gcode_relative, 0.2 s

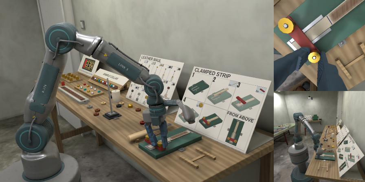R 382 -373 869, 4 -9 -100, 40 -91 10, 25. Camera -395 -1073 1434, 65 69 -30, 71 -70 -9

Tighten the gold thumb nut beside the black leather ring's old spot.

G91 G1 X-5.2 Y-0.2 Z-0.1 A0.0 B0.0 C-23.7 S14.8
